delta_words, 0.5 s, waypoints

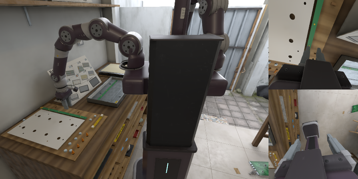R 294 370 945, 0 100 0, 100 0 -6, 94. L -456 563 770, 1 100 0, 24 -1 97, 25. Base. Camera 637, -1 50 87, 100 1 0

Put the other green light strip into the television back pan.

R right 0 L left 10 down 20 near 15 cw 4 B500500500
